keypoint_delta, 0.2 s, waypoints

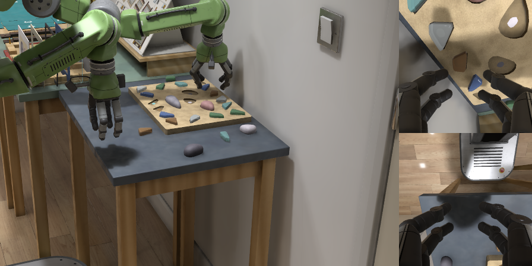R -213 681 1491, 2 100 1, -40 0 92, 41, tips 18 -29 146, 18 29 146, -18 28 146, -18 -28 146. L 54 708 1912, 2 95 32, -100 0 6, 53, tips 18 35 146, 18 -35 146, -18 -29 146, -18 29 146. Base. Camera 757, 1 42 91, 100 -2 0

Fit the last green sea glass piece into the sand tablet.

R499500500499500504503500496t500500500i500501500m500500500r500500500 L467492542501505476493506481t500499500i500500500m500496501r500504501 B500500500
